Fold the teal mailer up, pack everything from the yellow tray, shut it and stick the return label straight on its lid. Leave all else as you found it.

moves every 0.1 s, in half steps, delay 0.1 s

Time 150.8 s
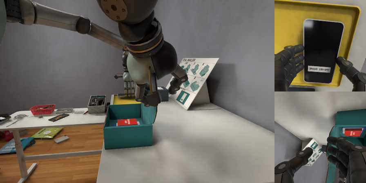C513 R515522337529569566405527514030t500475645i523523647m500523647r477523647e441438243 L485558498500600500489500599067t500543645i523459646m500459646r477458647e419451485

L483456411500470500500
L482476394500456500500
L482486394499450502500
L482488394499446502500
L482488394498446501500
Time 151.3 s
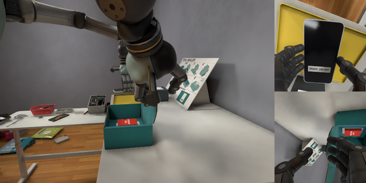C513 R515522337529569566405527514030t500475645i523523647m500523647r477523647e441438243 L482547476500600500460500592067t500543645i523459646m500459646r477458646e415445488

L481488392498446499500e519504485
Re503500503 L480488394500446500500e529492475
L482486394500444500500e536484471
Re505500506 L485488391498444499500e543484461
L493490393498446499500e545486455
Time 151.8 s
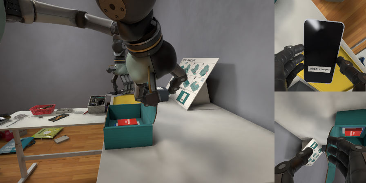C513 R515522337529569566405527514030t500475645i523523647m500523647r477523647e441437243 L478544450500600501424500564067t500543645i523459646m500459646r477458646e420444484

L499492393498446501500e549498448
L509492394498446501500e555496435
L517496396498446499500e556494425
L525498399500446500500e556502419
L527496399500448500500e551514417
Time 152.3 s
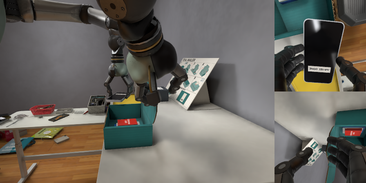C513 R515522337529569566405527514030t500475645i523523647m500523647r477523647e441438243 L479543418500600500401500514067t500543645i523459646m500459646r477458646e433441469

L528496396498466499500e548512412
L525500397
L527494404
L520500414500500500500
L519496431
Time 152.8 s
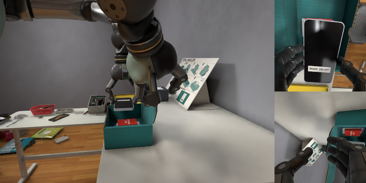C513 R515522337529569566405527514030t500475645i523523647m500523647r477523647e441437243 L486543393499600500401499489067t500543645i523459646m500459646r477458646e445444446

L513498452
L505498476
hold
hold
L497496503
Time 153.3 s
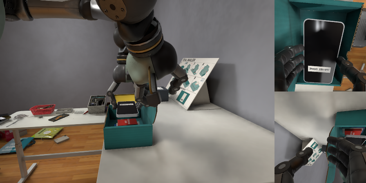C513 R515522337529569566405527514030t500475645i523523647m500523647r477523647e441437243 L490543379499600500401499489067t500543645i523459646m500459646r477458646e448446434

hold
hold
L497496503
hold
hold
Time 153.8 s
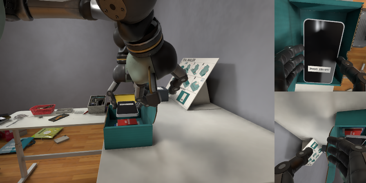C513 R515522337529569566405527514030t500475645i523523647m500523647r477523647e441437243 L490543379500600500401500489067t500543645i523459646m500459646r477458646e448446434

L497498503
hold
hold
L498532501
L496562501e503534484
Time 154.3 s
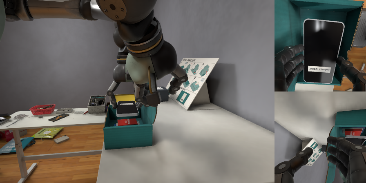C513 R515522337529569566405527514030t500475645i523523647m500523647r477523647e441437243 L491543380500600500401500489067t500543645i523459646m500459646r477458646e448446435

L495566503e500532485
L499546502t500487499i500507500m500507500r500507500
L498524501t500495500i500502500m500502500r500502500
Lt500501500i500499500m500499500r500499500
hold
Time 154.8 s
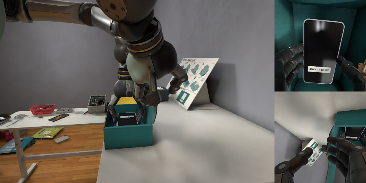C513 R515522337529569566405527514030t500475645i523523647m500523647r477523647e441438243 L490556380500600500401500489068t500544645i523458646m500458646r477458647e448452432

Lt500501500i500499500m500499500r500499500
Lt500501500
Lt500503500i500497500m500497500r500497500
Lt500507500i500493500m500493500r500494500
Lt500506500i500494500m500495500
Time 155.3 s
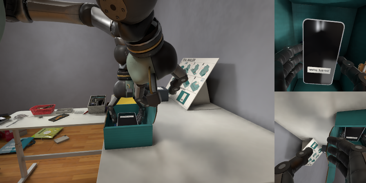C513 R515522337529569566405527514030t500475645i523523647m500523647r477523647e441438243 L490556380500600500401500489073t500546645i523456646m500455646r477455647e448453432

Lt500504500i500497500r500497500
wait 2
L498496501
L498480501
L499458504t500496500i500502500m500502500r500502500
L497434516t500493500i500506500m500506500r500505500
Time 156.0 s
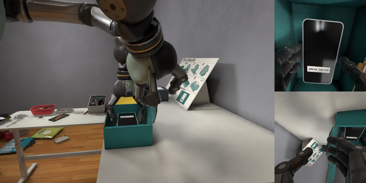C513 R515522337529569566405527514030t500475645i523523647m500523647r477523647e441438243 L490555380500600500401500489082t500551645i523451646m500451646r477451647e448452433

L496420532t500490500i500509500m500509500r500509500
L496422555t500490500i500511500m500511500r500511500e488448546
L494434574498498499500t500492500i500512500m500511500r500512500e480438559
L496444582487498496500t500493500i500512500m500512500r500512500e466456590
L495450584473498494500t500491500i500512500m500512500r500512500e445480625
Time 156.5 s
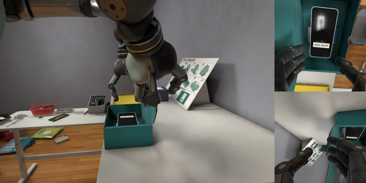C513 R515522337529569566405527514030t500475645i523523647m500523647r477523647e441438243 L490536390500600499401500488060t500540645i523463646m500463646r477462647e445439444

L494456582459496490500t500490500i500511500m500511500r500511500e422514645
L493460577450496487500t500488500i500505500m500505500r500505500e402532648
L494460575446494485500t500495500i500504500m500504500r500504500
L495458572446494485500t500495500
L494460574446496485500t500498500i500501500m500501500
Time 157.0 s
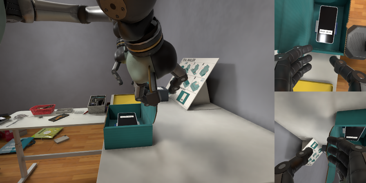C513 R515522337529569566405527514030t500475645i523523647m500523647r477523647e441438243 L490524410511592463402505483035t500528645i523475646m500475646r477475647e423441481

L500458569446496485500t500493498i500503499m500504499r500504499
L510452557446494485500t500498500i500501500m500501500r500501500
L521448542446494485500t500496499i500502500m500502500r500502500
L535452509446496485500t500501501i500499501m500499501r500499501
L544458478448496486500r500499500e504542493
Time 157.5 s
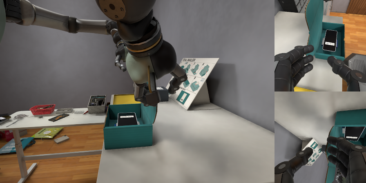C513 R515522337529569566405527514030t500475645i523523647m500523647r477523647e441438243 L492511426525561425404508475028t500524644i523478646m500478646r477478646e399450498

L545466455457496489500m500499500e523540486
L540474445469496491500e531538482
L525488445483498495500e524528482
L510498455
L500500473
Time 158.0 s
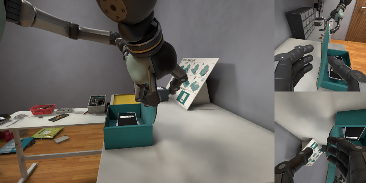C513 R515522337529569566405527514030t500475645i523523647m500523647r477523647e441438243 L503503416531531410405508470030t500525645i523477647m500477647r477477646e402459495

hold
hold
L498500499
hold
hold
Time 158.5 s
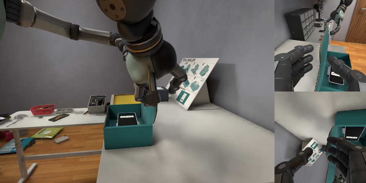C513 R515522337529569566405527514030t500475645i523523647m500523647r477523647e441438243 L503503413532530410405508469030t500525645i523477647m500477647r477477646e403460495

L499498498
hold
hold
L498500499
hold
hold
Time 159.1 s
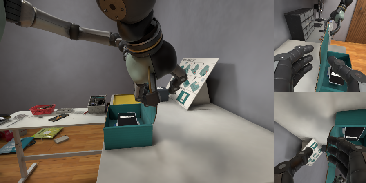C513 R515522337529569566405527514030t500475645i523523647m500523647r477523647e441438243 L503503412532530410405508469030t500525645i523477647m500477647r477477646e403460494

R492510512 L500502485
R485522523501502498500 L502508471
R483526528 L505512464
R483526528500502500500t500502500i500498500m500498500r500498500 L505512464t500498500i500502500m500502500r500501500
R488524526500502500500t500506500i500495500m500495500r500495500 L504510468t500495500i500506500m500505500r500505500
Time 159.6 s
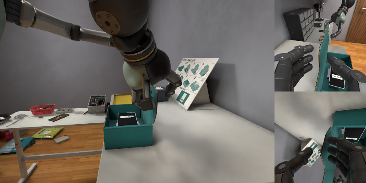C513 R513526341530569566405528515030t500475645i523523647m500523647r477523647e442440245 L504505408531530410405508469030t500525645i523477647m500477647r477477646e406462493

R492522520r500495500 L502506471t500495500
R496512511t500506500i500495500m500495500r500495500 L499502483t500495500i500506500m500505500r500505500
Rt500506500i500495500m500495500r500495500 L498500493t500495500i500506500m500505500r500505500
Rt500506500i500495500m500495500r500495500 Lt500495500i500506500m500505500r500505500
Rt500506500i500495500m500495500r500495500 Lt500495500i500506500m500505500r500505500
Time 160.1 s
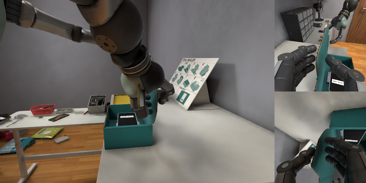C513 R511531346531569566405528516017t500482645i523517647m500517647r477517647e445442247 L505507402532530410405508469018t500519645i523484647m500483647r477483646e408464491

Rt500506500i500495500m500495500r500495500 Lt500495500i500506500m500505500r500505500
Rt500506500i500495500m500495500r500495500 Lt500495500i500506500m500505500r500505500
Rt500506500i500495500m500495500r500495500 Lt500495500i500506499m500505500r500505500
Rt500506500i500495500m500495500r500494500 Lt500495500i500505499m500505500r500505500
Rt500501500i500499500m500499500r500499500 Lt500495500i500501500m500505500r500505500
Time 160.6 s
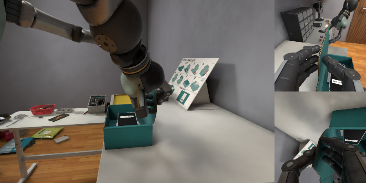C513 R511531346531569566405528516004t500489645i523511647m500511647r477511647e445442247 L505507402532530410405508469006t500513645i523492647m500489647r477489647e408464491

Rt500512494i500494497m500494497r500494497 Lt500500499m500505500r500505500
Rt500522487i500489494m500489494r500488494 Lt500490495i500507497m500505498r500504498
Rt500529481i500484492m500484492r500484492 Lt500479489i500513494m500510495r500509495
Rm500485493 Lt500471482i500517491m500514492r500513492
Rr500485493 L496498499501500498500
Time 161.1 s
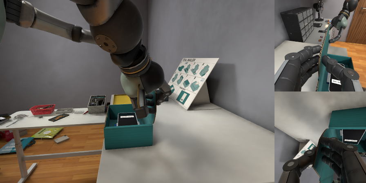C513 R511531346531569566405527515000t500492645i523509646m500508646r477508646e445442247 L505507402532530410405508469000t500510645i523494647m500494647r477494646e408464491

L490500499504508480500t500473483r500514493
L485500502508518461500m500514493
L481502500513526443500e502490499
L477506499519528432500i500517492r500513494e506482500
L478510497527528427500
